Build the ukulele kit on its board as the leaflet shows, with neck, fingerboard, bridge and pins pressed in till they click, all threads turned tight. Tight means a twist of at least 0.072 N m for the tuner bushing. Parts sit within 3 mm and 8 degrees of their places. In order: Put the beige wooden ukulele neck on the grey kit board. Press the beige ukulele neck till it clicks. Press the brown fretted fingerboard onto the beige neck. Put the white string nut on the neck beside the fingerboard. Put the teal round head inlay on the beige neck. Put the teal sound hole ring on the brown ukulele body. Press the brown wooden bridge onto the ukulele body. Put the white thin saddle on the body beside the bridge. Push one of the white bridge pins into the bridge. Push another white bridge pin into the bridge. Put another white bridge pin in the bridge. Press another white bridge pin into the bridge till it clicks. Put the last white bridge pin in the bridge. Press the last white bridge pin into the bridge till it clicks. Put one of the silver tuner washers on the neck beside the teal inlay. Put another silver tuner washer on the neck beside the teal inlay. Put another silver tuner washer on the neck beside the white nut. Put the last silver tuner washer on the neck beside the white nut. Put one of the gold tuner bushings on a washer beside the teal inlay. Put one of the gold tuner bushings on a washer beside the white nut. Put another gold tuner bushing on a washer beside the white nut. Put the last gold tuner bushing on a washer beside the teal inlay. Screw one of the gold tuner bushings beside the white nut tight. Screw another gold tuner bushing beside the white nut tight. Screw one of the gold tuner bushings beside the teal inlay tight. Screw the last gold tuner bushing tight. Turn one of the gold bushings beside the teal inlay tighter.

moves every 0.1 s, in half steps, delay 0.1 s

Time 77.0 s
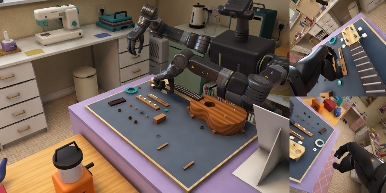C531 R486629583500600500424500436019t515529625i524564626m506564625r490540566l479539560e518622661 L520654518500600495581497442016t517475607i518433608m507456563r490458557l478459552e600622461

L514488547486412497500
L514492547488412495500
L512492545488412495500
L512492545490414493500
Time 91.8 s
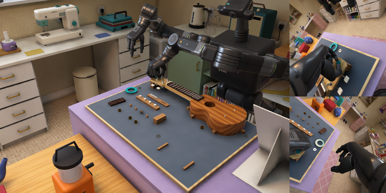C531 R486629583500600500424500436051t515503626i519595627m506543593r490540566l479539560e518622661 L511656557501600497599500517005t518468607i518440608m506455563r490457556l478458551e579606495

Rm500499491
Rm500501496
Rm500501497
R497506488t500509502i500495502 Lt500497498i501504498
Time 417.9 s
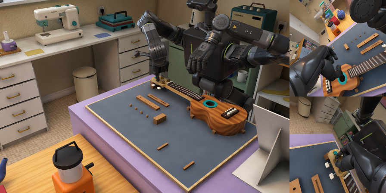C531 R513652550501600505519495598000t510536623i517557625m506545563r489543556l478542551e500594593 L552623500499600500577500564010t517471606i517435608m506457574r490460566l479461559e641596490

hold
R496502498t510519493i502483493
R496500498t499500500i500499500
R496498498t499499500i500501500
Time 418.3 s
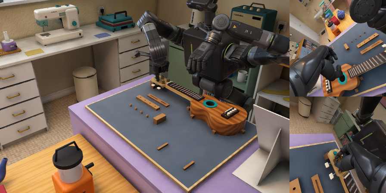C531 R513652550501600505519495598001t510535624i517557626m506545563r489543556l478542551e500593594 L552623500499600500577500564010t517471606i517435608m506457574r490460566l479461559e641596490

R496494498
R498482498e513468511
R498470498t501500500i500501500e527452511
R498462498t502494500i499507500m500500502r500499502l500499501e543438510
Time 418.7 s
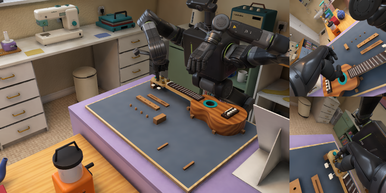C531 R513649550501600505519495598002t509534624i517558626m506545563r489543556l478542551e500592594 L552623500499600500577500564010t517471606i517435608m506457574r490460566l479461559e641596490

R496460498t504494501m500497504r500500504l501498505e549438509
R496466496m500499507r500499504l500499503e545446510
R496476496t503498501i499502500m500500504r501497504l501498505e536458508
Rt502500500i499500500m500500503r501498504l500500503
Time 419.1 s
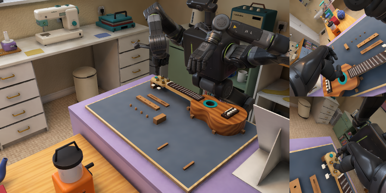C531 R513641550501600505519495598011t513528625i516565626m506543569r490541561l478540555e510582594 L552622500499600500577500564010t517471606i517435608m506457574r490460566l479461559e641596490

R496498498m500500502r500499505
Rm500500502l500500502
Rm500500502
Rm500500502r500500501
Rm500500502l501500501
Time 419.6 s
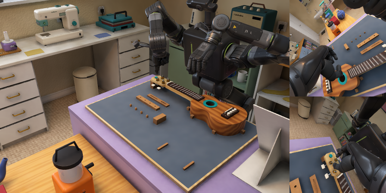C531 R513641550501600505519495598010t514529624i515565626m507543572r490540566l478540559e511582594 L552623500499600500577500564010t517471606i517435608m506457574r490460566l479461559e641596490

Rm500500502
Rm500501502
Rl500499501
R496498504500494500500t501495500i500505500
R493488514500486500500t501489500i500510500
R489474529498470500500t501486500i500513500
R484460545496454500500t500490500
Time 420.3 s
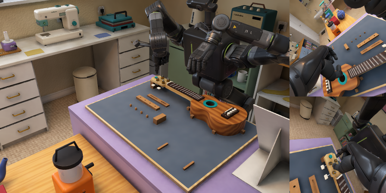C531 R513639551500600505513495599021t515522625i515572626m507544574r490540566l478539560e510579597 L552623500499600500577500564010t517471606i517435608m506457574r490460566l479461559e641596490

R481448555496444500500e502432580
R479444561496440500500e501434590
R481448557498442500500e499444590
R484458547498450498500e496458580
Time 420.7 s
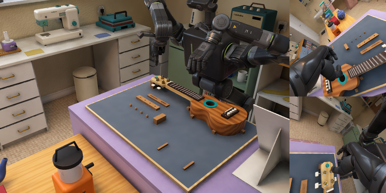C531 R510629562499600501476498597031t515514624i515579626m507544574r490540566l478539560e509568612 L552623500499600500577500564010t517471606i517435608m506457574r490460566l479461559e641596490

R488468535498462498500
R489478525500474498500
R493488514500484500500
hold
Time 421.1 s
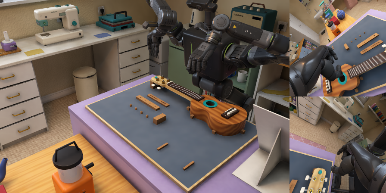C531 R508623569500600500453500588032t515514624i515579626m507544574r490540566l478539560e507565620 L552623500499600500577500564010t517471606i517435608m506457574r490460566l479461559e641596490

R498500500
hold
hold
hold
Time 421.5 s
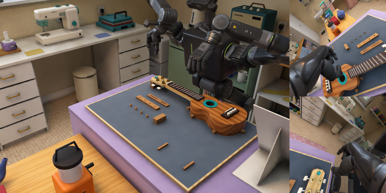C531 R508622570499600500451500587032t515514624i515579626m507544574r490540566l478539560e507565621 L552623500499600500577500564010t517471606i517435608m506457574r490460566l479461559e641596490

hold
hold
hold
hold
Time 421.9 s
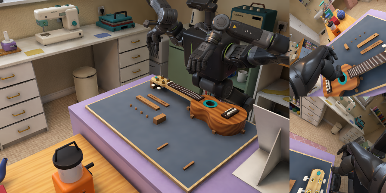C531 R508622570499600500451500587032t515514624i515579626m507544574r490540566l478539560e507565621 L552623500499600500577500564010t517471606i517435608m506457574r490460566l479461559e641596490

hold
hold
hold
hold
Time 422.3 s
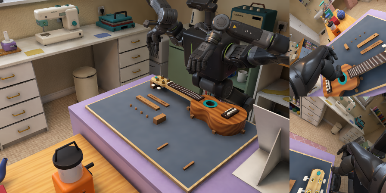C531 R508622570499600500451500587032t515514624i515579626m507544574r490540566l478539560e507565621 L552623500499600500577500564010t517471606i517435608m506457574r490460566l479461559e641596490

done
